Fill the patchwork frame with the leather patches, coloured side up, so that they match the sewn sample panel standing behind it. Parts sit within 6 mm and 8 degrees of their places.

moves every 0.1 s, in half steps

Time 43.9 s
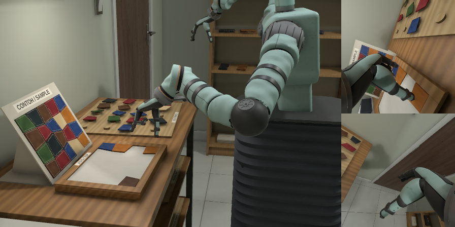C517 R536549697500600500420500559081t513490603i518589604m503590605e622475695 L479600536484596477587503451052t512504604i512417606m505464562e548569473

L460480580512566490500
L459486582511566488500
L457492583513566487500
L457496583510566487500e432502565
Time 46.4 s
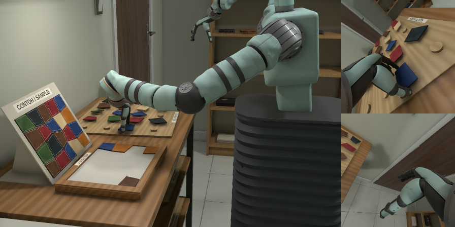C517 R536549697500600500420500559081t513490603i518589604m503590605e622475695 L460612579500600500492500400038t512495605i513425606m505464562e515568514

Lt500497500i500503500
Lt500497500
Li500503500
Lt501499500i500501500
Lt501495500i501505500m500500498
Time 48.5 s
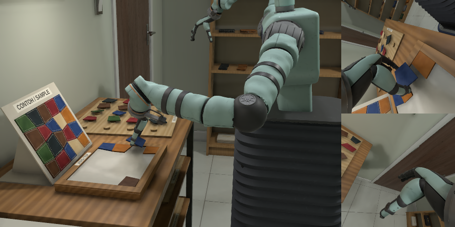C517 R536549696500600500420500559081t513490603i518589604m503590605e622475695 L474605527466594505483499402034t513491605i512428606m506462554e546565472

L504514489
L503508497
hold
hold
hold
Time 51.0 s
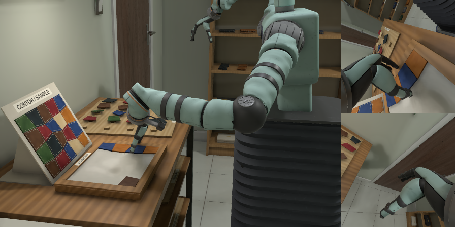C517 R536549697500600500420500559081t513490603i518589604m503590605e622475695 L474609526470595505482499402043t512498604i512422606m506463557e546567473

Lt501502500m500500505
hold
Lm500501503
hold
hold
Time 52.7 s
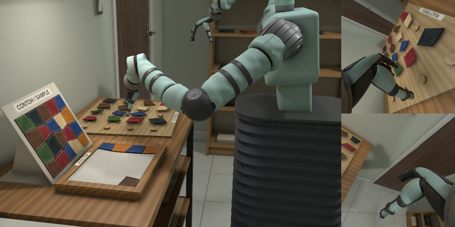C517 R536549697500600500420500559081t513490603i518589604m503590605e622475695 L462598584472596496513499401048t512502604i512419606m506464562e520570504

L480498619503482500500
L478500620503482500500
L478502617500482500500
L477504616500482500500
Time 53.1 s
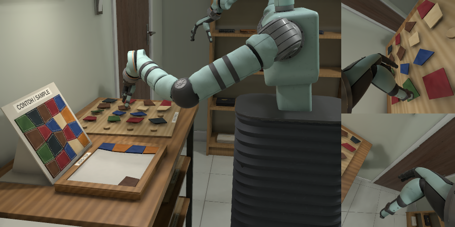C517 R536549697500600500420500559081t513490603i518589604m503590605e622475695 L456598611474596492526499404048t512502604i512419606m506464562e513568529

L477508616501482502500
L478510615501482502500
L483514598501486502500
L488518576501488502500
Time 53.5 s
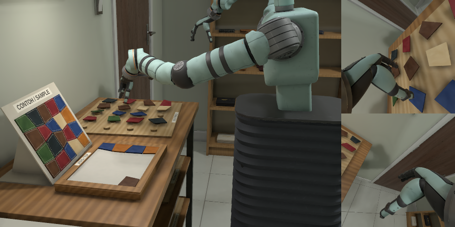C517 R536549697500600500420500559081t513490603i518589604m503590605e622475695 L452602635475596489538499407048t512502604i512419606m506464562e513560556

L491516549501492502500
L495514525501496502500
L499512508
L501506502
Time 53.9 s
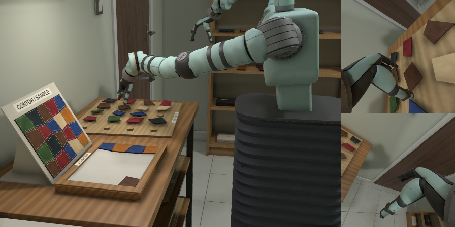C517 R536549697500600500420500559081t513490603i518589604m503590605e622475695 L450605640475596489541500409048t512502604i512419606m506464562e516555568

L502500499
hold
hold
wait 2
L503496495
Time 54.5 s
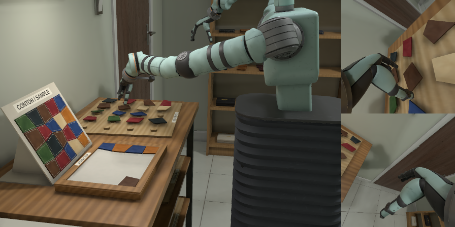C517 R536549697500600500420500559081t513490603i518589604m503590605e622475695 L450605641475596489541500409048t512502604i512419606m506464562e516554568

hold
L503496495
hold
hold
hold
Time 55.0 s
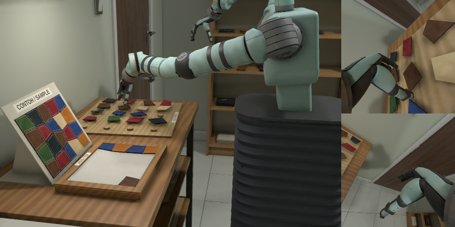C517 R536549697500600500420500559081t513490603i518589604m503590605e622475695 L450605640475596489541500409048t512502604i512419606m506464562e516555568

L511510501t500494500i500504500
L518524506
L517524504501498502500t500494500i500504500
L513518503t500495500i500504500
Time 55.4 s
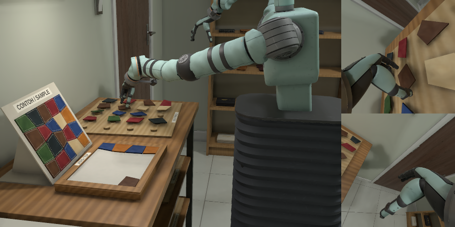C517 R536549697500600500420500559081t513490603i518589604m503590605e622475695 L452610641475596489541500409040t513497604i513423606m506464562e518557568

L507510499500500500500t500495500i500504500
L505504496t500495500i500504500e498492504
Lt500496500i500504500e496492501
Lt500496500i500504500
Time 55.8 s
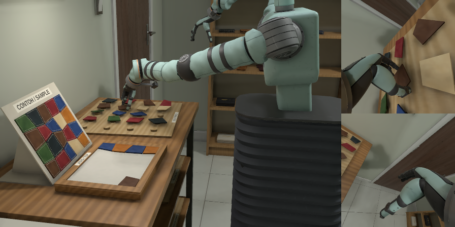C517 R536549697500600500420500559081t513490603i518589604m503590605e622475695 L453612642475596489541500409033t513491604i513428606m506464562e518557568

L503496497t500496500i500504500
Lt500496500i500500499
Lt500497500i500503500
Lt501494500i501506500m500500498
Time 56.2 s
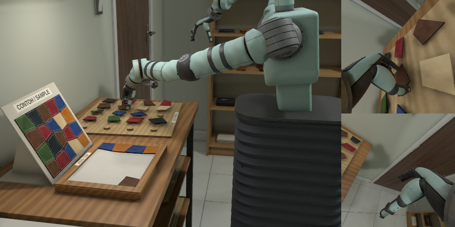C517 R536549697500600500420500559081t513490603i518589604m503590605e622475695 L453612642475596489541500409030t512489604i513429605m506464562e518557569

Li501507500m500500497
Lt501493500i501508500
L502488496m500500497
L503474495m500500497
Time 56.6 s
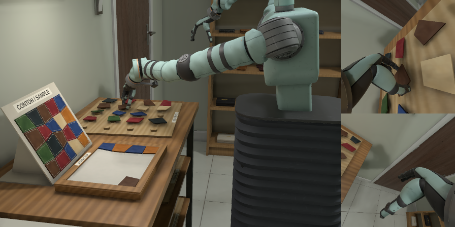C517 R536549697500600500420500559081t513490603i518589604m503590605e622475695 L453610642475596489541500409029t513489605i513431606m506464559e517557568

L501464476500496497500t500493499
L498458444501488494500
L496460414502482493500m500500498
L495468395504480492500
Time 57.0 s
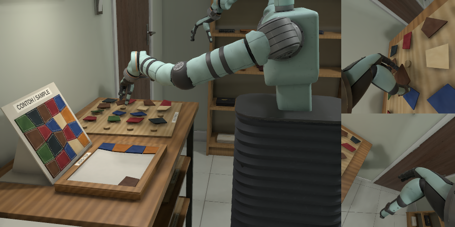C517 R536549697500600500420500559081t513490603i518589604m503590605e622475695 L452603628480597488550499413029t513489604i513431606m506464556e513560554

L494474387504478489500
L495480385505476488500m500499498
L493486383504476489500
L493488383504476489500
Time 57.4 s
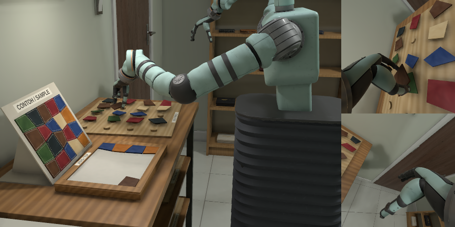C517 R536549697500600500420500559081t513490603i518589604m503590605e622475695 L451599603489599489565498424029t513489604i513431606m506463554e512566533

L493490383505476488500
L493492383505476488500
L495494382507476489500
L495496382507476489500
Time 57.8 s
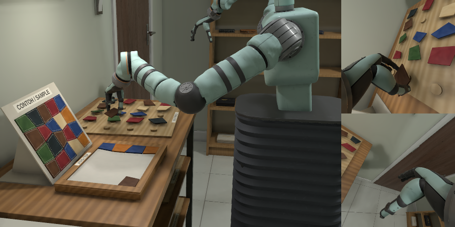C517 R536549697500600500420500559081t513490603i518589604m503590605e622475695 L450598577499600493577496436029t513489604i513431606m506463554e515568514

L493498383505476491500
L493498383506476492500
L495498385508476491500
L495500385508478491500
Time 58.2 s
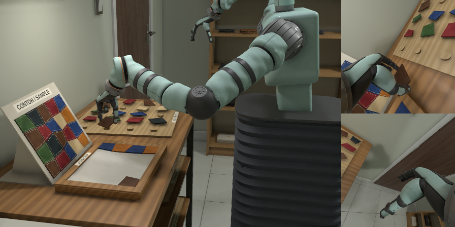C517 R536549697500600500420500559081t513490603i518589604m503590605e622475695 L449598552507600499587494451029t513489604i513431606m506463554e521566497

L495502385508478494500
L495504385508476494500
L496506386509476492500
L496510386509476492500
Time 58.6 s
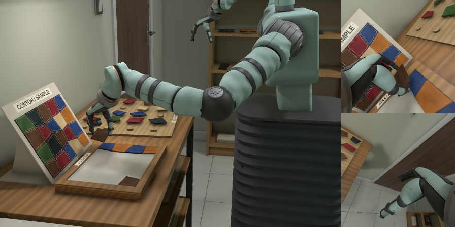C517 R536549697500600500420500559081t513490603i518589604m503590605e622475695 L447600526512599508594492467029t513489604i513431606m506463554e529564485

L495512395509478495500
L495514410506482498500
L498516432503486497500
L500516456503490497500
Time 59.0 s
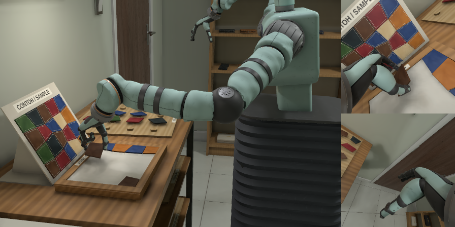C517 R536549696500600500420500559081t513490603i518589604m503590605e622475695 L446604508513598515597490479029t513489604i513431606m506463554e534563479

L501512476502494499500
L501508489
hold
L503498500
hold
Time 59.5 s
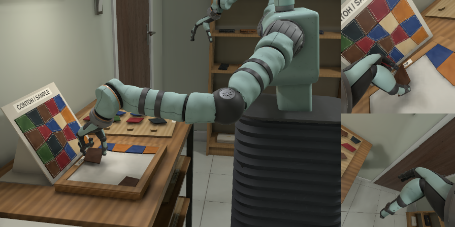C517 R536549696500600500420500559081t513490603i518589604m503590605e622475695 L446606505513598515598490481029t513489604i513431606m506463554e535563479

Lt502493499i500507499
hold
hold
hold
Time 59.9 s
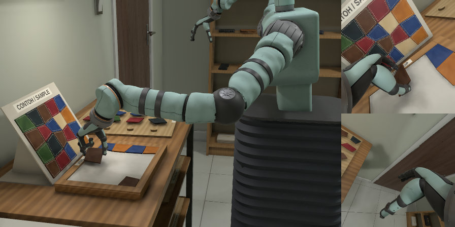C517 R536549696500600500420500559081t513490603i518589604m503590605e622475695 L446606506513598515598490481029t514489604i513431605m506463554e535563479

L501498504
Lt499493500
hold
hold
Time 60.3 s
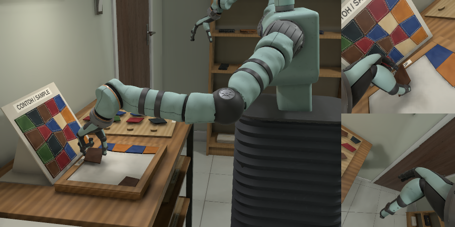C517 R536549697500600500420500559081t513490603i518589604m503590605e622475695 L446606506513598515598490481030t513489604i513431605m506463554e535564479

L505498503497504503500
L508502504494506505500
L507504502495504504500
L503504500
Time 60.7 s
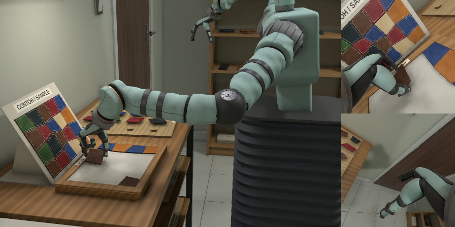C517 R536549696500600500420500559081t513490603i518589604m503590605e622475695 L447607506511599512597492478029t513489605i513431605m506463554e536564479

L498502501
L497498503
hold
hold
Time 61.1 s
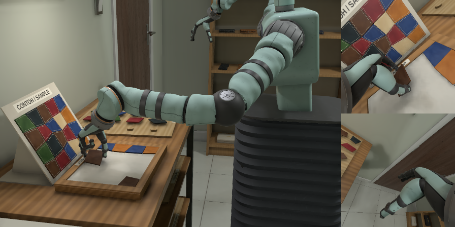C517 R536549697500600500420500559081t513490603i518589604m503590605e622475695 L446608507511599512597491478030t513489605i513431605m506463554e535564479

L503496500498500501500
hold
hold
Lt500495499i500505500
Lt500498500i500502500
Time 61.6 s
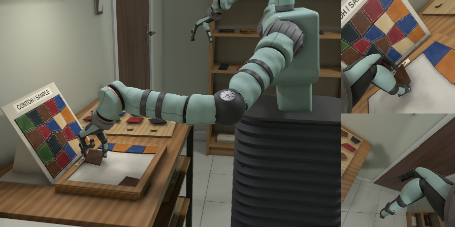C517 R536549697500600500420500559081t513490603i518589604m503590605e622475695 L446608507511599511597492478030t513489605i513431605m506463554e535564479

Lt500501500i500499500
Lt500501500i500499500
Lt500502500i500498500
Lt500502500i500498500
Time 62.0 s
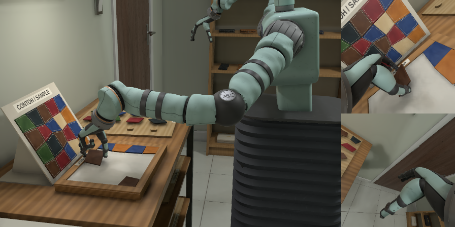C517 R536549697500600500420500559081t513490603i518589604m503590605e622475695 L446608507511599511597492478032t513491604i512429605m506463554e535564479

Lt500506500i500494500m500500501
Lt500510500i500491500m500501504
Li500493500m500501506
Lm500501506
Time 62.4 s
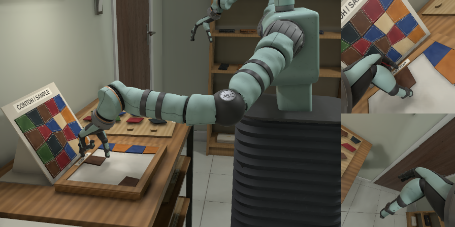C517 R536549697500600500420500559081t513490603i518589604m503590605e622475695 L446608507511599511597492478044t513499605i512421605m506464557e535564479

Lm500500505
hold
L501496502
L502484506500502500500
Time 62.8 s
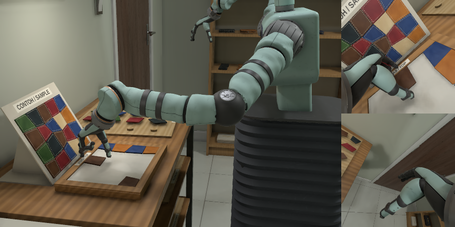C517 R536549696500600500420500559081t513490603i518589604m503590605e622475695 L446607507511599511597492478047t513502604i512420605m506464562e535564479

L504472515500508500500
L511466541498520501500
L517466570497532503500
L520472593498540504500
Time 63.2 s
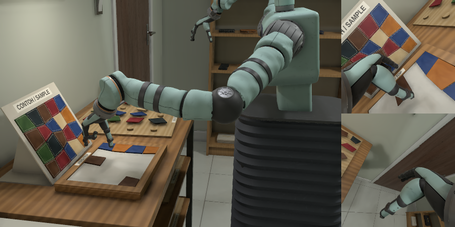C517 R536549696500600500420500559081t513490603i518589604m503590605e622475695 L448601516511599508593492464047t513502604i512420605m506464562e533563480

L524478603498546504500
L525482607498548504500
L525486607498550504500
L526490609499550506500
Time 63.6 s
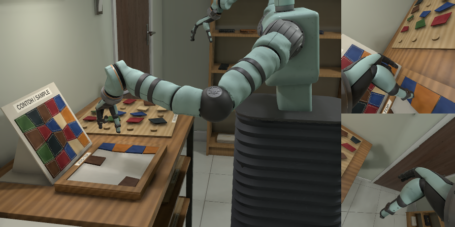C517 R536549697500600500420500559081t513490603i518589604m503590605e622475695 L453598539510599502574494433047t513502604i512420605m506464562e528564487

L526494609501548504500
L525496607501548504500
L525498607501550504500e467516569
L525500607502550506500
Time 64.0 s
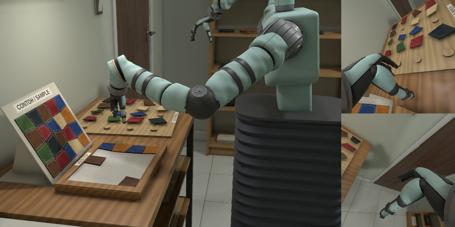C517 R536549697500600500420500559081t513490603i518589604m503590605e622475695 L458598563506600499544496410047t513502604i512420605m506464562e520567499

L525502607502550506500
L523506606502548506500
L524510603504546505500
L522514589503540503500
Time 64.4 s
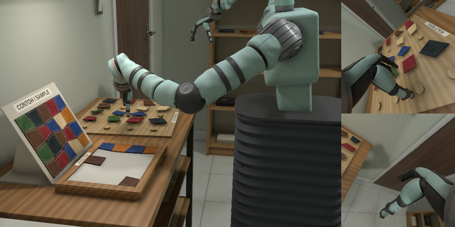C517 R536549697500600500420500559081t513490603i518589604m503590605e622475695 L463600588502600499507499400047t513502604i512420605m506464562e514568517

L518518568503532503500
L513516544503520503500
L506514523501512502500
L504510507
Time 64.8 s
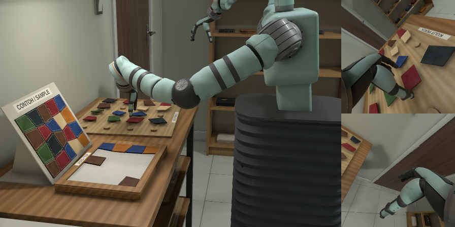C517 R536549697500600500420500559081t513490603i518589604m503590605e622475695 L465604599500600500489500401047t513501604i512420605m506464562e513568527

L503504500
L502500499
hold
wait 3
L502498496
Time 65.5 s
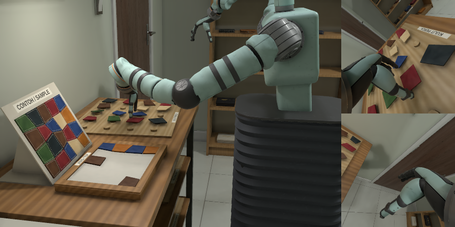C517 R536549697500600500420500559081t513490603i518589604m503590605e622475695 L465605599500600500489500401047t513501604i512420605m506464562e513568528

hold
L502496496
hold
hold
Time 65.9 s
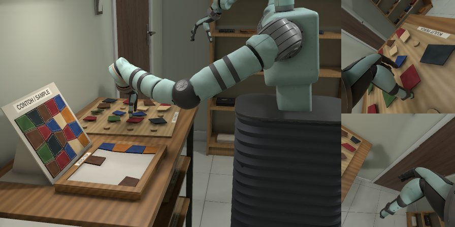C517 R536549697500600500420500559081t513490603i518589604m503590605e622475695 L465605599500600500489500401047t513501604i512420605m506464562e513569528

hold
L512512498t500495500i500506500
L517526499500502500500
L516524500t500495500
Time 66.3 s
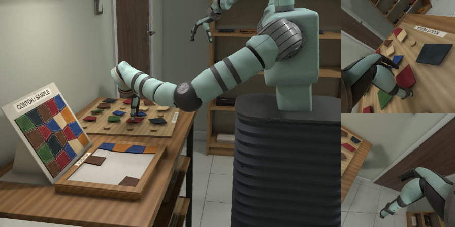C517 R536549697500600500420500559081t513490603i518589604m503590605e622475695 L467609599500600500488500401041t513498605i512425605m506464562e514570527

L512518498t500496500i500505500
L507512496t500496500i500506500
L503504497501500502500t500496500
L502500499t500496500i500505500
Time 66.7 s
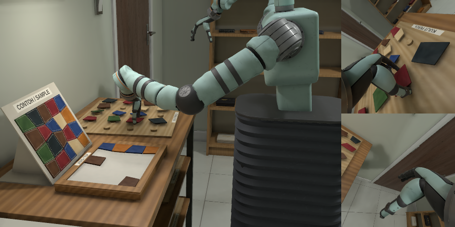C517 R536549697500600500420500559081t513490603i518589604m503590605e622475695 L468612599500600500488500401033t513493604i512431605m506464562e516573527

Lt500496500i500505500
Lt500496500i500505500
Lt500499500i500502500
Lt500495500i501505500m500500499
Lt500494500i501506500m500500497
L502494499t500492499i501507499
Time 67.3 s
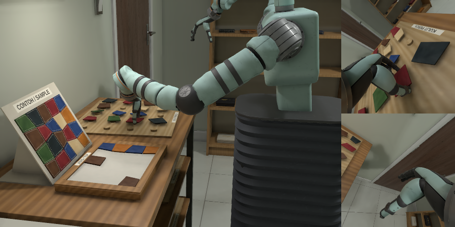C517 R536549697500600500420500559081t513490603i518589604m503590605e622475695 L468612599500600500488500401030t513492605i513434605m506464560e516573527

L500482497i500507499m500500497
L501468492499496498500i500507499m500500497
L494456468499482496500
L486450439499468493500t501493500m500500497
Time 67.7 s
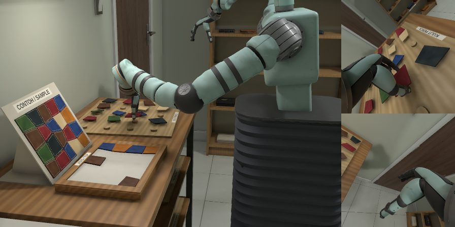C517 R536549697500600500420500559081t513490603i518589604m503590605e622475695 L467605594502600500498500400029t513491604i512434605m506464557e515571523

L479458413501456489500
L476470397503448487500
L474478391503444487500t500493500m500499498e524498423
L476486390504442486500e529498429
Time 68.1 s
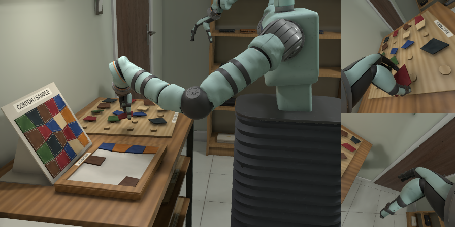C517 R536549697500600500420500559081t513490603i518589604m503590605e622475695 L462599572511599504538500407030t513491604i512434605m506463555e519569505

L476490390504442486500e532494432
L473494390505442488500
L474500388507442489500
L474502388507442489500
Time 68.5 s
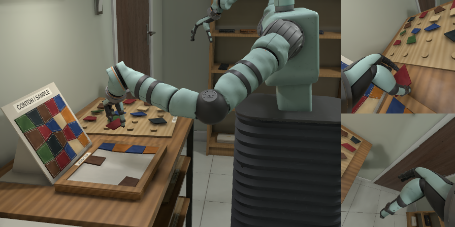C517 R536549697500600500420500559081t513490603i518589604m503590605e622475695 L456598547516597515575498434030t513491605i512434605m506463554e527567490

L476506390509442489500
L478512393510444494500
L480516405509452495500
L486520423507460496500
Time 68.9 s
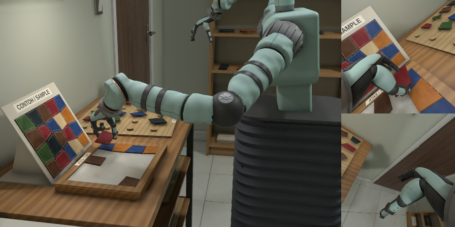C517 R536549696500600500420500559081t513490603i518589604m503590605e622475695 L450602525513595529595497468030t513491605i512434605m506463554e535566481

L492522450506472498500
L494520471502484499500
L497514487500492500500
L502508496
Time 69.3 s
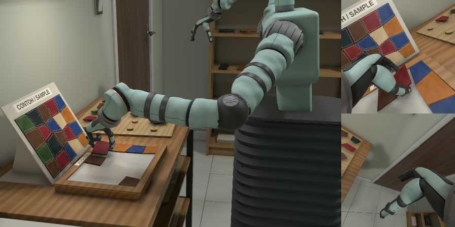C517 R536549697500600500420500559081t513490603i518589604m503590605e622475695 L449606519510594533598497479030t513491605i512434605m506463554e537567479

L503502500
hold
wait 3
L503496503
hold
